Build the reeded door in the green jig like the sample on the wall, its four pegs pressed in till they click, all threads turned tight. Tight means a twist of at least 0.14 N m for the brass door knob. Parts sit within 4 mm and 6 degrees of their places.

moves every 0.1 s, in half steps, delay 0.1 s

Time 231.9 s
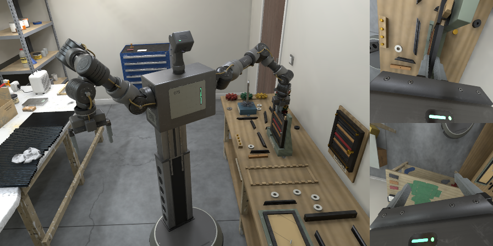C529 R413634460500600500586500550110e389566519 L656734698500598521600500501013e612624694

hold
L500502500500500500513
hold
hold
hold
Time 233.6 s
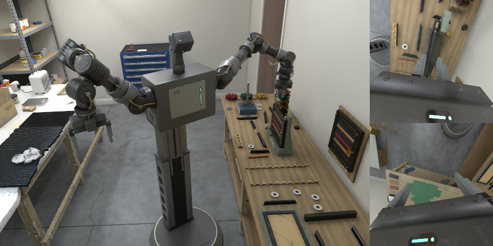C529 R413634460500600500586500550110e389566519 L656703698500598521600500501026e603608697

hold
hold
hold
hold
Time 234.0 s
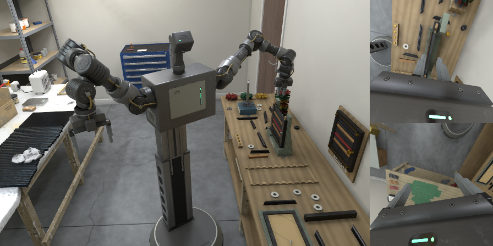C529 R413634460500600500586500550110e389566519 L656700698500598521600500501026e603605696

B500500494
B500500484
B500500471
R496500498 L500498496 B500500461
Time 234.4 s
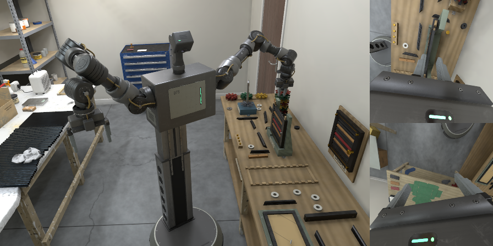C529 R408634463500600500588500548110e385566523 L658700692500598521600500498026e607605690

R496500500 B500500450
L499498497 B500500443
B500500436
R497500501 B500500430
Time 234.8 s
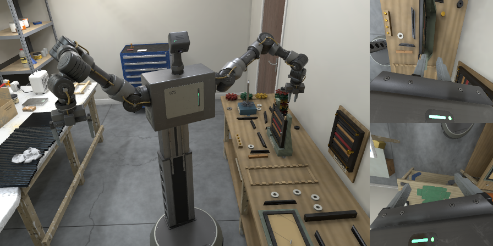C529 R385634476500600500594500533110e371566541 L669700663503598520598500482026e619605667

L501500498 B500500425
B500500423
B500500424
B500500425
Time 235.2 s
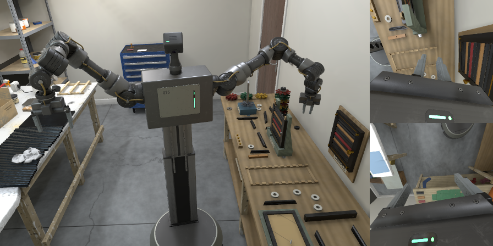C529 R357634502500600500599500511110e358566568 L676700618508598519592500460026e628605634

B500500427
B500500432
B500500440
L501500503 B500500448
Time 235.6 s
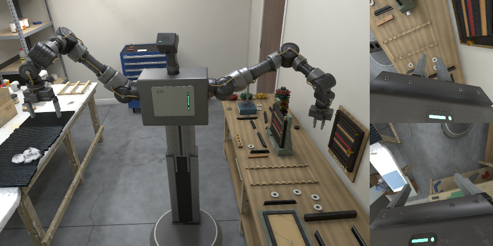C529 R336634531500600500599500489110e352566595 L673700576512598517581500442026e630605602

B500500457
R503500499 B500500469
L501500503 B500500480
B500500490
